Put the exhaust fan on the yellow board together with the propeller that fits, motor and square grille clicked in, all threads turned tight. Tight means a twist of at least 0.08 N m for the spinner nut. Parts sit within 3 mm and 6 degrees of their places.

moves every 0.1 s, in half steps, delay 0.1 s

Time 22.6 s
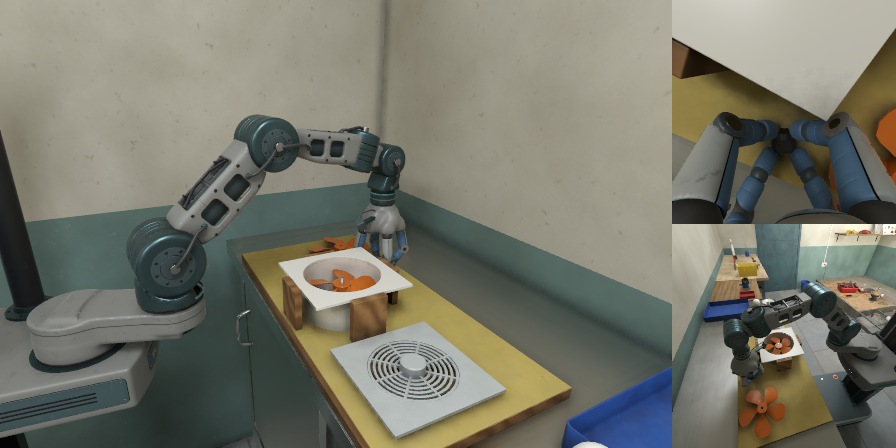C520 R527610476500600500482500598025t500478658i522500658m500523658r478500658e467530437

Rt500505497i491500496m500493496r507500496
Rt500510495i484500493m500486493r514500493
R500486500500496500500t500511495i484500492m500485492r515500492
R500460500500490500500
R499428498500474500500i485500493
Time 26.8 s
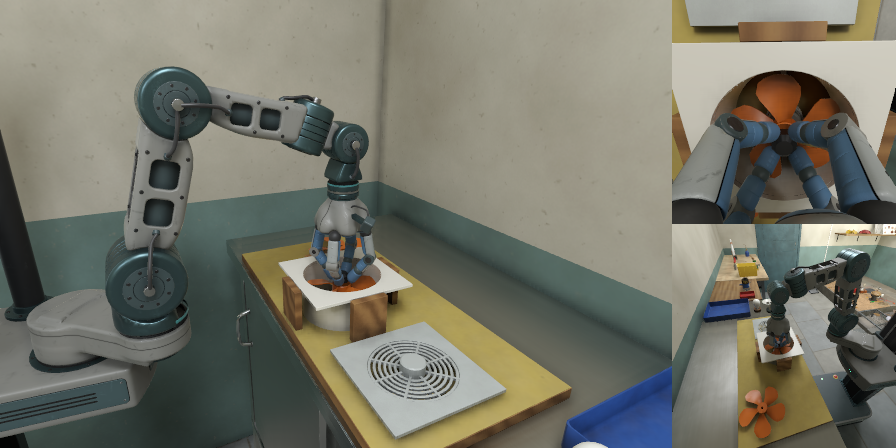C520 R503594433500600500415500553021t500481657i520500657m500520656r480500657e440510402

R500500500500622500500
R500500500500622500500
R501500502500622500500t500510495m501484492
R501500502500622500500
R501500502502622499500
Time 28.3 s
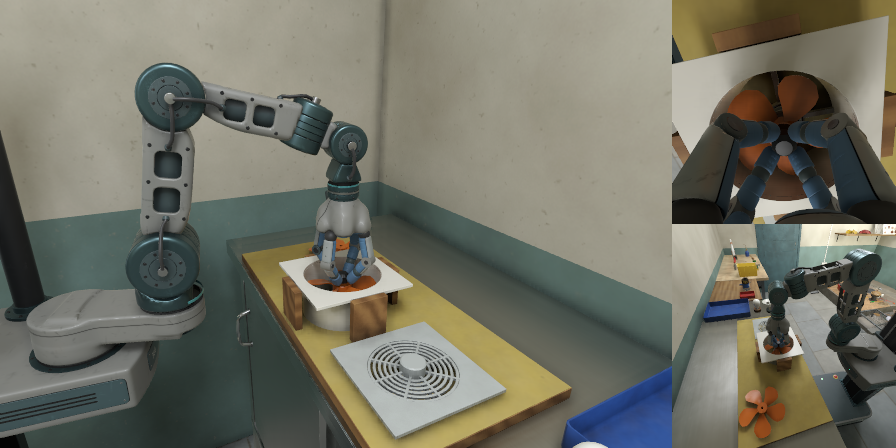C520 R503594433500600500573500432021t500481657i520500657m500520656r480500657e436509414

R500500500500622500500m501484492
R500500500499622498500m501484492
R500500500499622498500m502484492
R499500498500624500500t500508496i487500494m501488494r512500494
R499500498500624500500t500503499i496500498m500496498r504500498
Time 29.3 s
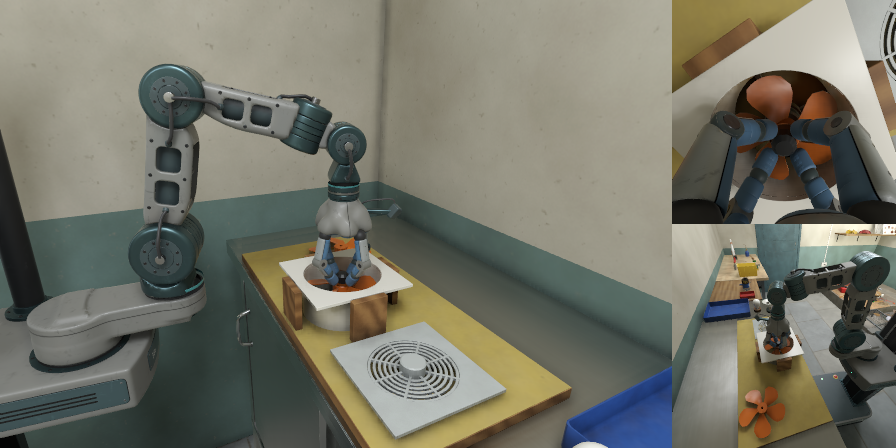C520 R503595433500600500425500434029t500476657i524500657m500524656r476500657e434509423

Rt500497500i503500500m500501500
R500498500500474500500m500501500r499500500
R500498500500426500500m500502501
R499500498500390500500r499500501e504498475
R500500497500378500500
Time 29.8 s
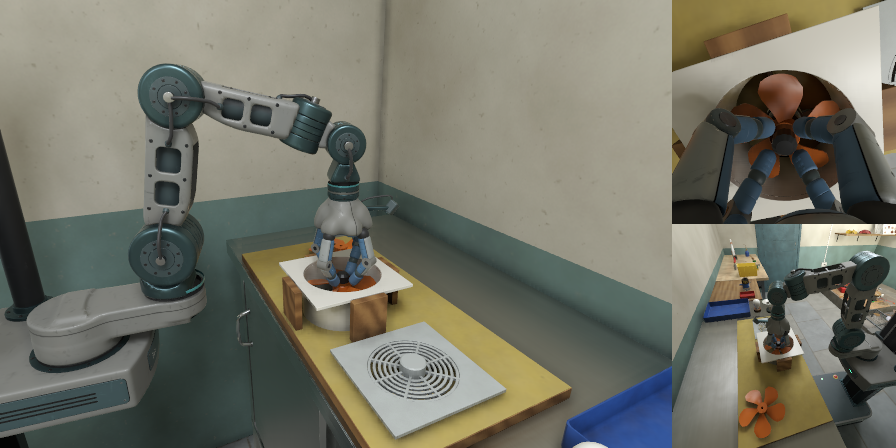C520 R503594434500600500462500408035t500473657i527500657m500527657r473500657e435509421

R502500499500376500500
R501500502500376500500
R498500501500378500500
R499500498500378500500
R500500500500376500500
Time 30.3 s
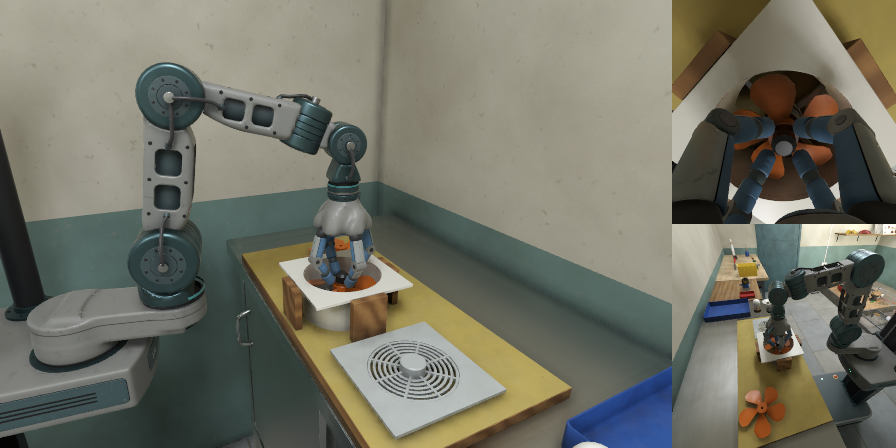C520 R503594433501600500567500425035t500473657i527500657m500527657r473500658e436509415

R500500500500376500500
R500500500498378501500
R500500500498378501500
R500500500500376500500
R500498500500376500500
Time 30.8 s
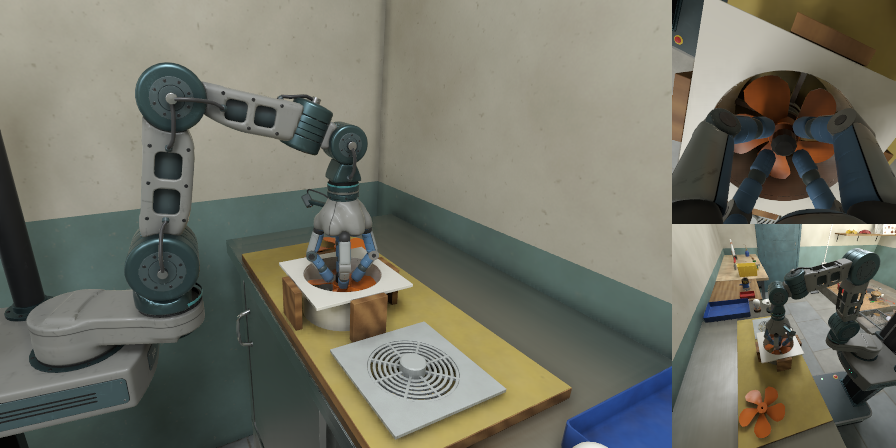C520 R503594433501600500596500528035t500473657i527500657m500527657r473500658e437509410

R502498499500378500500
R500500500498378501500
R500502500498378501500
R500500500500376500500
R500498500500376500500
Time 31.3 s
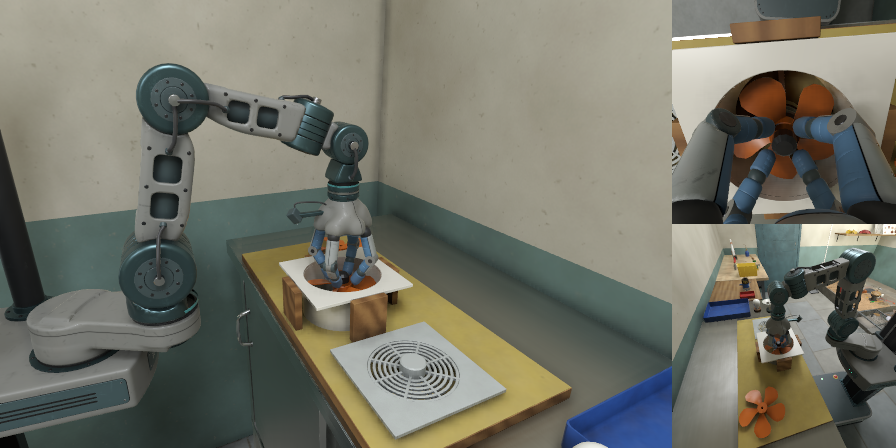C520 R503594433500600500517500599035t500473657i527500657m500527657r473500658e439509406

R500500500500378500500
R500500500500378500500
R500500500500376500500
R500500500500376500500
R500500500500378500500
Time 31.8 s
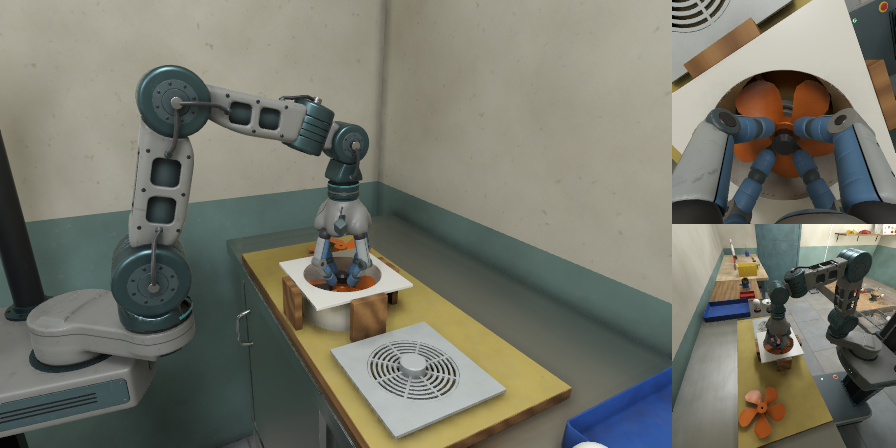C520 R503594433500600500419500558035t500473657i527500657m500527657r473500658e440510402

R500498500500378500500t500504500i496500500m500495500r506500499
R500498500500378500500
R500500500500430500500t500504500i496500500m500495500r505500500
R500500500500524500500t500504500i496500500m500495500r504500500
R499500498500596500500t500504500i496500500m500496500r504500500
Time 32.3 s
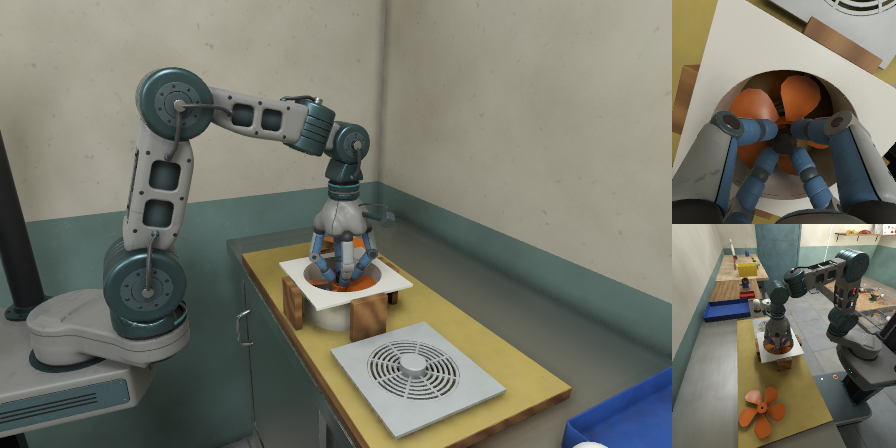C520 R503594433500600500400500497025t500478657i523500657m500522658r478500658e441511401

R500500500500622500500t500499500i498500500m500499500r501500500e497498502
R500500500500624500500t500504498i494500497m500493496r508500496
R500500500500624500500t500508496i487500494m500486493r514500493
R500500500500624500500t500512494i483500491m500482490r519500490
R500500500500624500500m500483491
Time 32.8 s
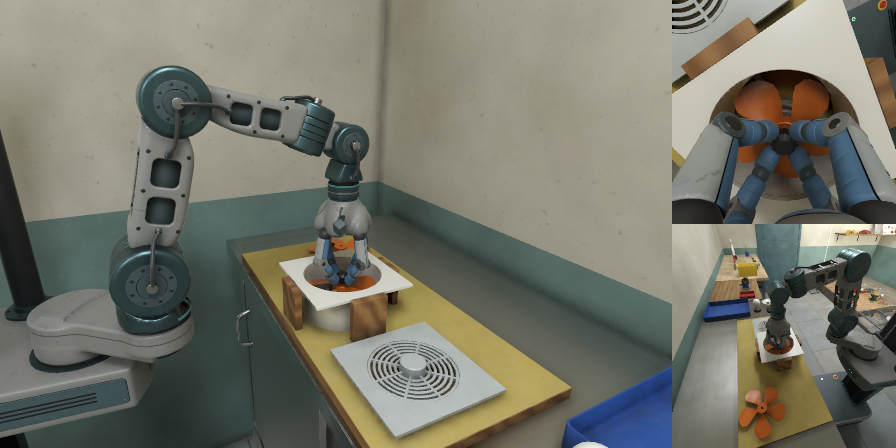C520 R503594433500600500444500583022t500479657i521500657m500520657r480500657e440510402

R500498500500624500500t500510495r517500491
R500498500500622500500
R500498500500622500500
R500498500500624500500
R500498500500624500500
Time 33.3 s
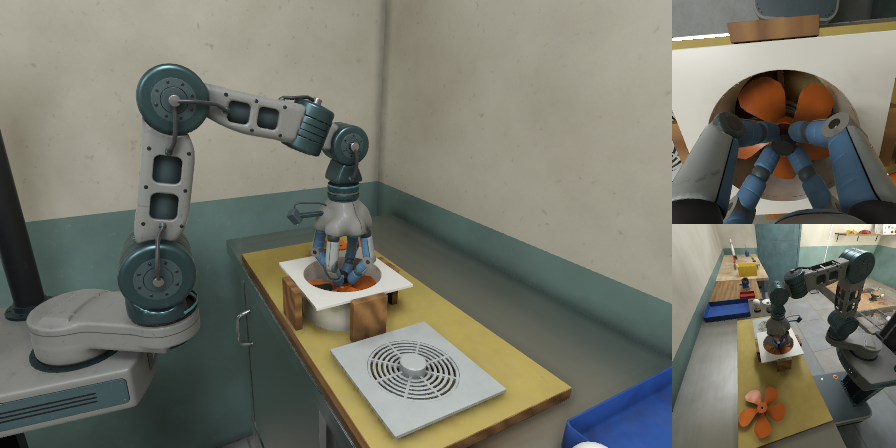C520 R503595433500600500559500580021t500480656i520500656m500520657r480500657e439509407

R500498500500624500500
R500498500500622500500
R500498500500622500500
R500498500500624500500
R500498500502624499500
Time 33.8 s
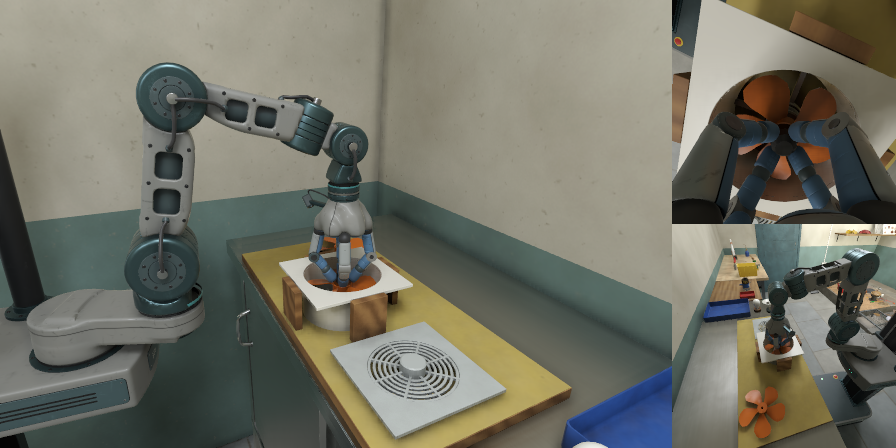C520 R503595433500600500598500482021t500480656i520500656m500520657r480500657e437509412

R500498500502622499500e494500512
R500498500500622500500
R500498500500624500500
R500498500500624500500
R500496500500622500500
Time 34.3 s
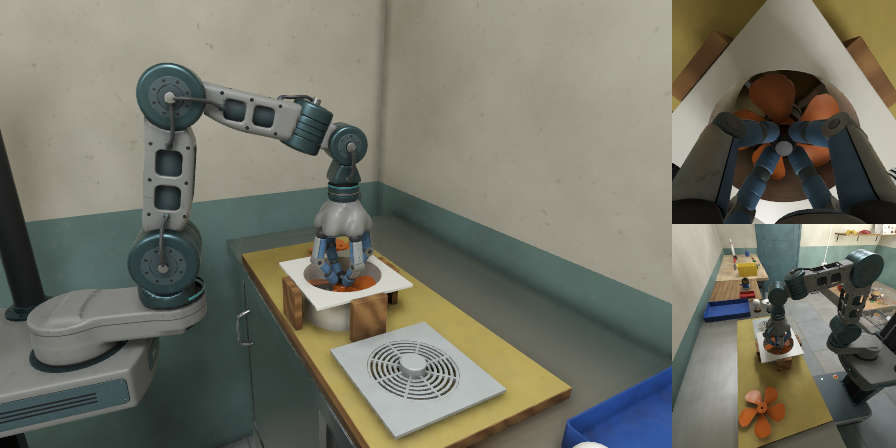C520 R503595433500600500526500404021t500480656i520500656m500520657r480500657e436509417

R500498500500622500500
R500498500499624498500t500505498i492500496m500492496r509500496
R500496500499624498500t500499500i501500500m500499500r501500500
R500498500500596500500t500498500i502500500m500502500r498500500
R500498500500548500500t500496500i504500500m500504500r496500500
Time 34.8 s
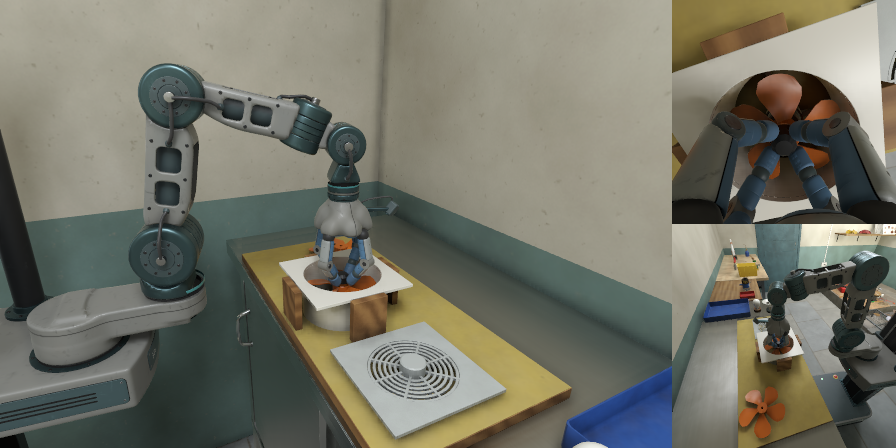C520 R503595433500600500434500425024t500478657i522500657m500521657r479500657e434509422

R500498500500514500500
R500500500
Ri502500500m500502500r497500500
Rt500499500m500502500
Rt500498501i502500501m500502500
R500500500500472500500m500502500r498500500
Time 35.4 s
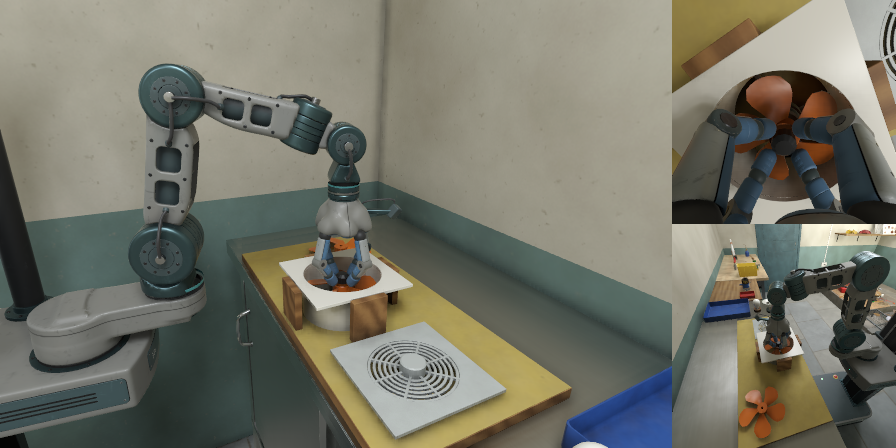C520 R503594433500600500425500434032t500475656i526500657m500526657r474500657e434509423

R500500500500426500500
R500500500500390500500t500499500e503498476
R499500498500378500500
R499500498500378500500
R500498500500378500500
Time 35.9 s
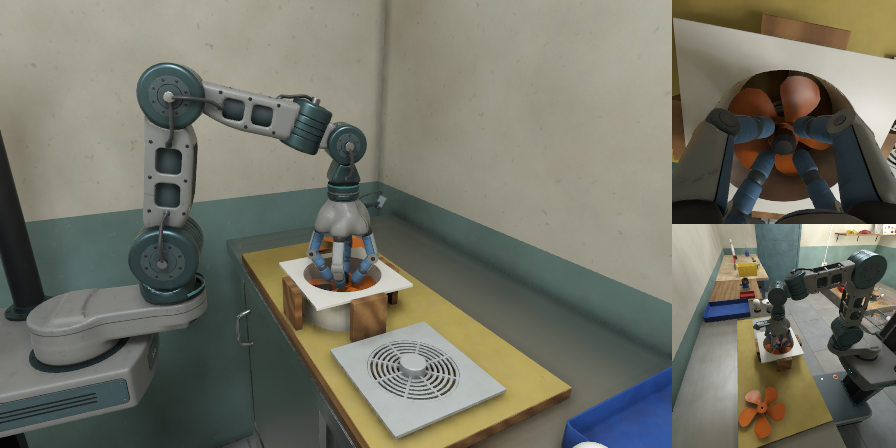C520 R503595433500600500506500400036t500473657i527500658m500527657r472500657e435509418

R501498502500376500500
R502500499500376500500
R500500500500376500500
R500500500500378500500
R500500500498378501500
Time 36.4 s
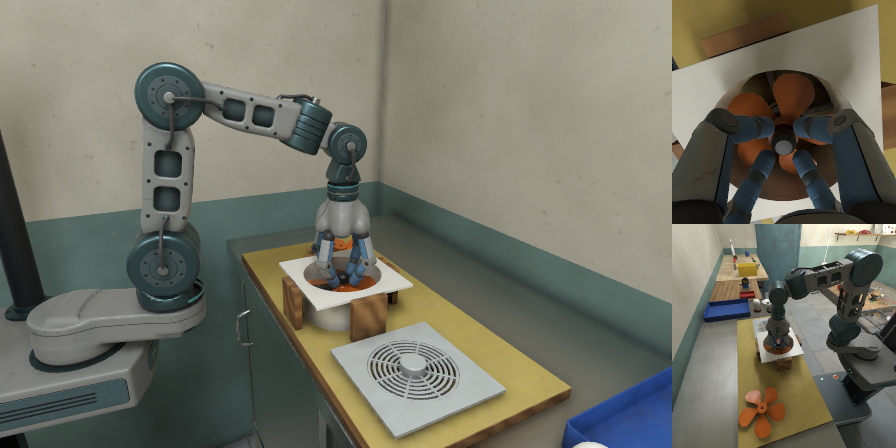C520 R503594433501600500592499462036t500473657i527500658m500527657r472500657e436509413

R500500500498378501500
R500500500500376500500
R500500500500376500500
R500500500500378500500
R500500500498378501500
